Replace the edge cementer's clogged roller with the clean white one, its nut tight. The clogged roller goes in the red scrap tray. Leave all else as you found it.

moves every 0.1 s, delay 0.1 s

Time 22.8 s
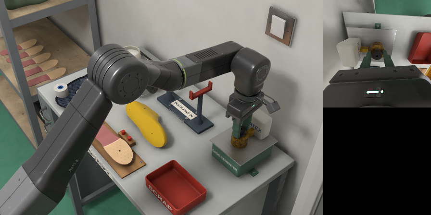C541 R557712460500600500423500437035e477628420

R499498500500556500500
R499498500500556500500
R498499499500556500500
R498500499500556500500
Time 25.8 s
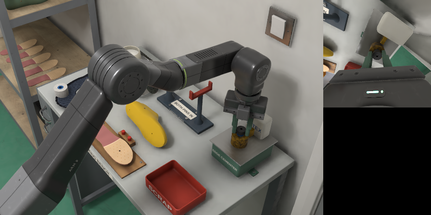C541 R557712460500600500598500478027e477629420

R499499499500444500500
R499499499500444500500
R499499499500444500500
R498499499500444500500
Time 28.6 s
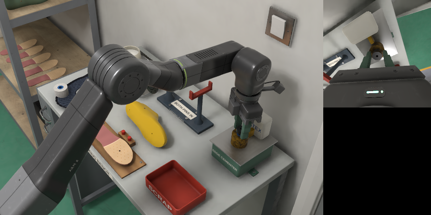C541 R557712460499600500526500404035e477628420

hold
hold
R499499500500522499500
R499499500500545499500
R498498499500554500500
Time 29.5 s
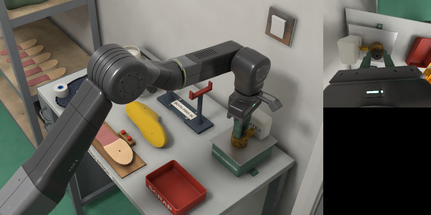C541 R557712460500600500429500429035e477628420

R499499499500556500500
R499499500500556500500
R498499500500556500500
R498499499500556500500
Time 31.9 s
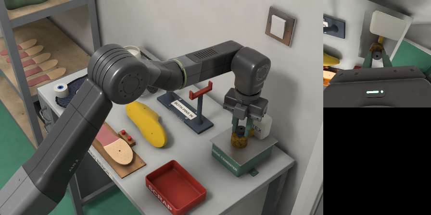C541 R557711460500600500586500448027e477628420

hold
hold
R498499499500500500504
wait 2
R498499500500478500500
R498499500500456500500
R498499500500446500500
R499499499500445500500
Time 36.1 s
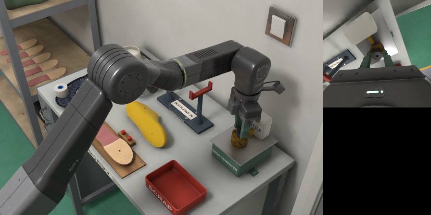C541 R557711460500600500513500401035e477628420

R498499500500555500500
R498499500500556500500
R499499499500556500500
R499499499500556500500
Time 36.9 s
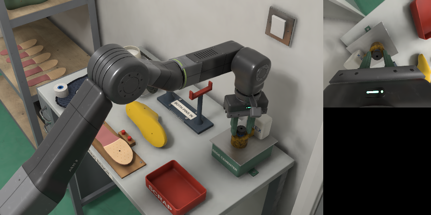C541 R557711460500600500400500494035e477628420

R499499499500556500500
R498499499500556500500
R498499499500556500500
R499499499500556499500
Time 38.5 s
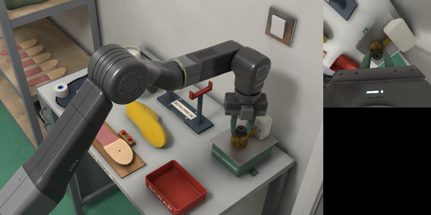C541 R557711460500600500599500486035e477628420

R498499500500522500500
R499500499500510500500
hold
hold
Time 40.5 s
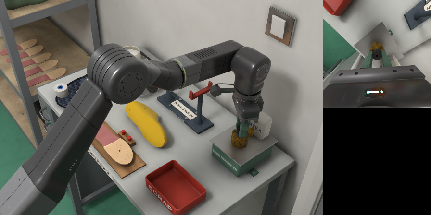C541 R557711460500600500481500598026e477628420

R498499499500444500500
R498499499500444500500
R498499499500444500500
R498499499500444500500
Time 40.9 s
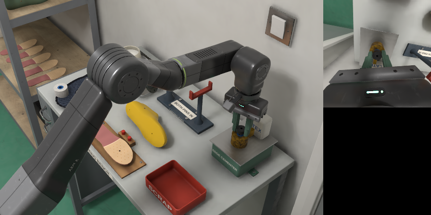C541 R557711460500600500415500552026e477628420

R499499499500444500500
R499499499500445500500
R499499499500445500500
R499499499500444500500
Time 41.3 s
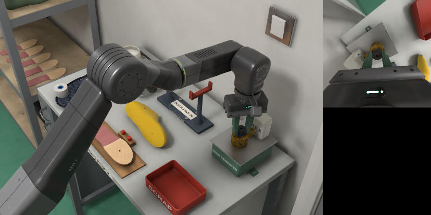C541 R557711460500600500404500472026e477628420

R498499499500444500500
R498499499500444500500
R499499499500447500500
R499499499500461500500
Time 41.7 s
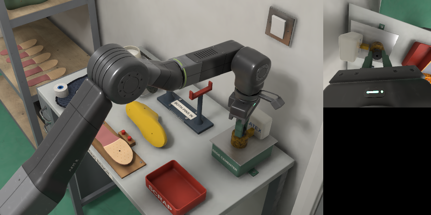C541 R557711460500600500456500410026e477628420

R499499500500478500500
R499497500500491499500
R499496499500497499500
R498496499
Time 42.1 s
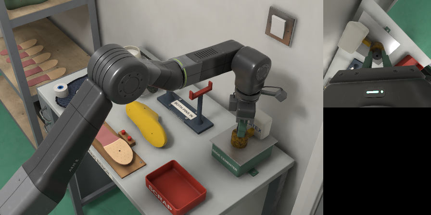C541 R557711460500600500484500401026e477628420

hold
hold
R498490500
R495483500
R483487502
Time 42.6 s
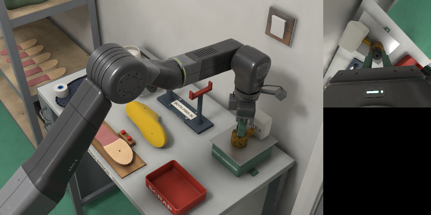C541 R557709460500600500485500401026e476627420

R472496504
R468504506
R470511505
R481520503
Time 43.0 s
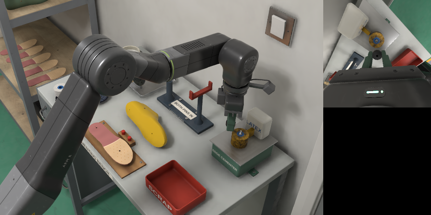C541 R547707462500600500485500401026e470621419

R491526501
R497526499
R498521499
R499515499500500500500
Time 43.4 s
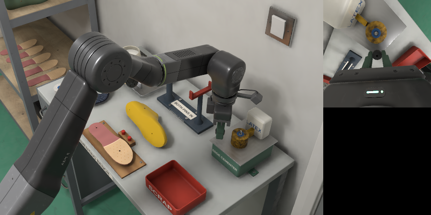C541 R542717463500600500485500401026e469621421

R499511499500500500514
R499505499
hold
hold
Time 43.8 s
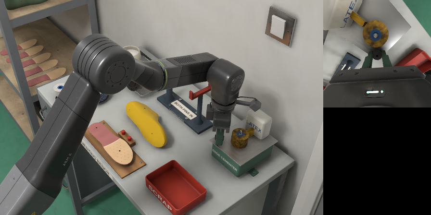C541 R543722463500600500485500401026e470623421

hold
R499499500
hold
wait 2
R499489499
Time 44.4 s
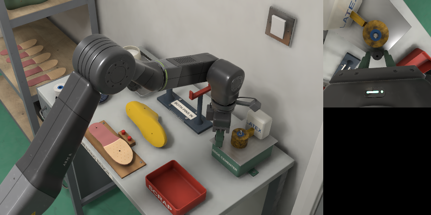C541 R543722463500600500485500401040e470623422

R499480499500499499503
R501479498499497494500
R503485497499496488507
R504490496499495485500
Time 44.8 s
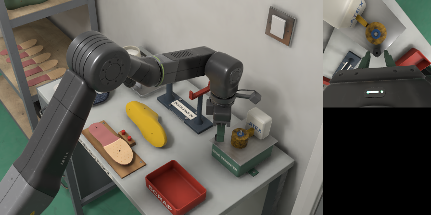C541 R543716463506600499487500401040e468620420

R505493496499494483511
R505495497499493483500
R505495497499493483504
R505496496500493483500
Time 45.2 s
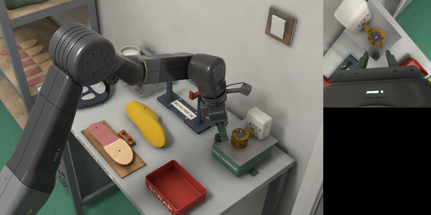C541 R546713461530595499497500400056e461614418

R505496496501493483504
R505496496501494482500
R505496497502494482504
R505495498502493483500
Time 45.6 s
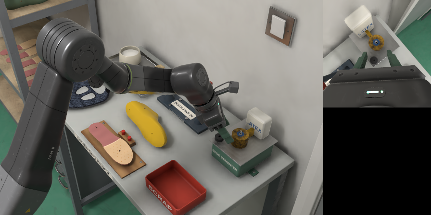C541 R548712460553585503506500400064e456610415

R505495497502493484504
R503496498502494485500
R502497499503495487500
R501497499503496490500
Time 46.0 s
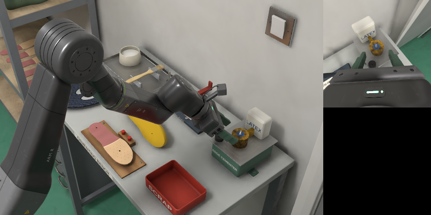C541 R550710459570570510515499401067e456608411

R501498499502497494500
R500498500501498497500
hold
R499498500
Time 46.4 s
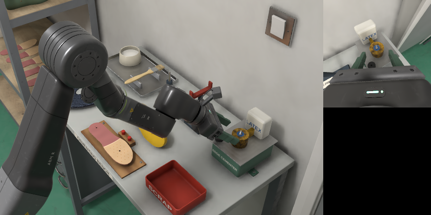C541 R551710459575564515519500402067e459608408

hold
R500499500
R504503501
R510508502500500500496
R515511503
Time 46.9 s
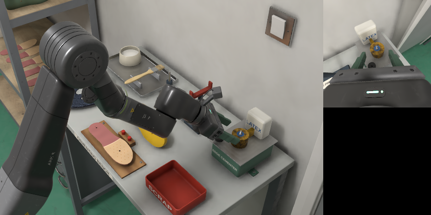C541 R552711459575564515519500402067e459609409

R516512503500500499495
R512510502
R508506501
R503502501
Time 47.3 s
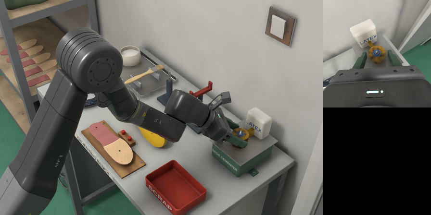C541 R558716460575564514519500402062e466614411

hold
hold
R499499499500500500481
hold
hold
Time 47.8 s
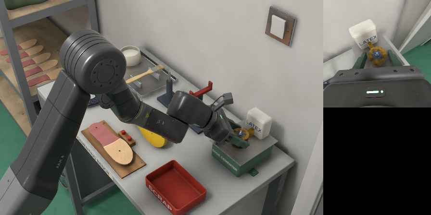C541 R560717461575564515519500402062e467615411

hold
hold
hold
R499489500500500500494
R499478500
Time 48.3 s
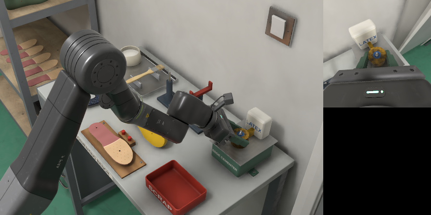C541 R560717461575564514519500402049e467615411

R498469499
R497467498
R491472494500501500500
R482481488
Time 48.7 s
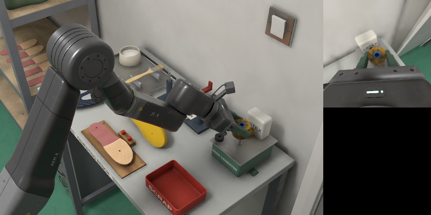C541 R559706460575564515519500402049e460610409

R470495479500502499500
R461507472500503500500
R457514470500503500500
R457515470500503500500
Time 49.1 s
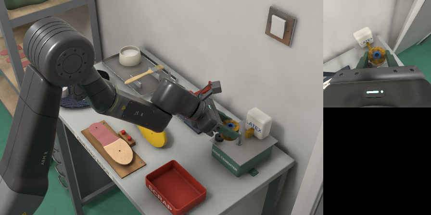C541 R548703453576564512516500401049e453603403

R457514470500503500500
R457514469500503500500
R457515469500503500500
R459516470500503501500
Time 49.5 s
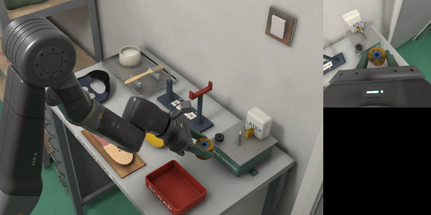C541 R529709440577563509512500401049e446599397

R466520476500503501500
R475523482
R486522490
R494516496
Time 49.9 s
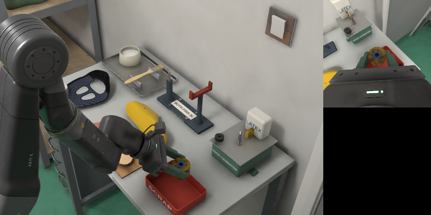C541 R514717430577564507508500400049e445598396

R498509499
hold
hold
hold
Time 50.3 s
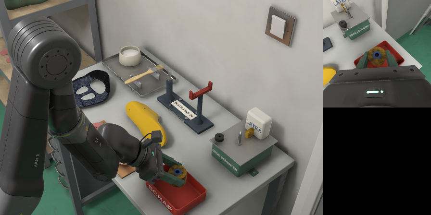C541 R513722429577564506508500400049e449600398

hold
hold
R500500500
hold
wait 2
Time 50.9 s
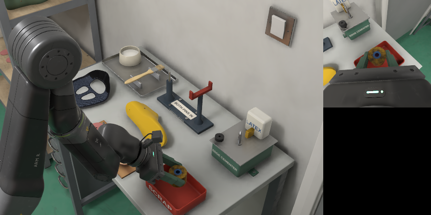C541 R513722430577564506508500400049e449600398

R499509501
R499518502
R500523501
R500522500
R499517500
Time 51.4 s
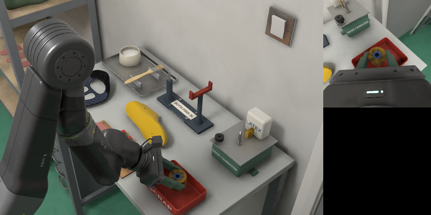C541 R513729430577564506508500400049e456604402

R499511500500500500510
R499505499500500500509
R499501499
hold
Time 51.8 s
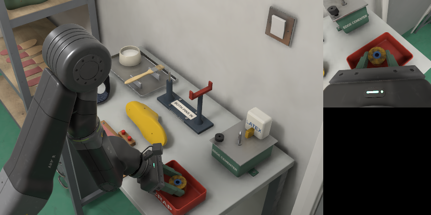C541 R513734430577564506508500400049e461608406

hold
hold
hold
hold
R499489500
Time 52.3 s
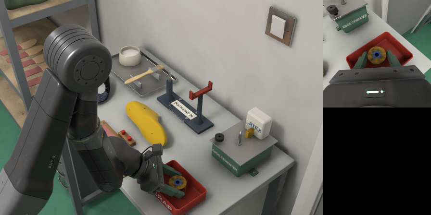C541 R513735430577564506508500400058e461608406

R499478500
R496468502
R492465506500499499500
R480473517500495499500
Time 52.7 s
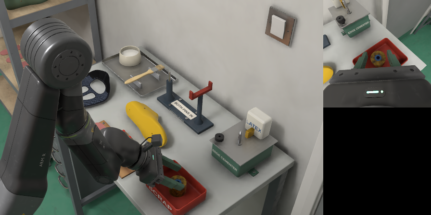C541 R512724431577564507508500400058e453603401

R467486527500492499503
R461494533500490499500
R459498535500490499504
R458499535501490499500
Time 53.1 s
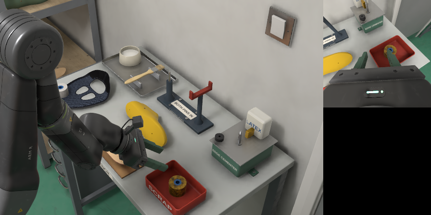C541 R499719443576563516520500402061e440598402

R458499536501489499500
R458499536500489499500
R458499535500489499500
R458499535501489500500
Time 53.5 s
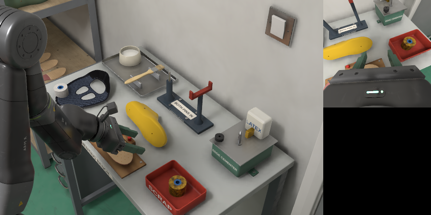C541 R481719459574562527535499406062e432598409

R459499535501489500504
R458499535501489499500
R458499535501490499505
R458499535501490500500
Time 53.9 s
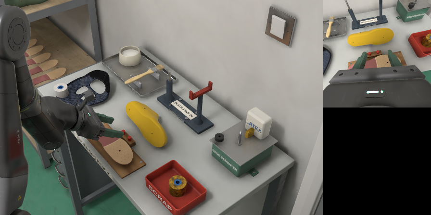C541 R463718475569560540550500413065e423599415

R458499535501489500500
R458499535501489499500
R458499535501489499503
R457499535501489499500
